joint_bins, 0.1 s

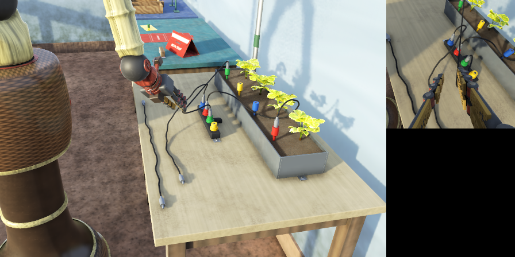R joints 56 35 27 104 87 45 -3, 502 -318 136, 65 28 -70, 61 -74 27, 31. Torso joints 361. Base. Camera -57 -1254 670, 48 72 -50, 84 -55 2

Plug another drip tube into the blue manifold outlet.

126 128 128 127 130 126 128 58 128 127 129 127
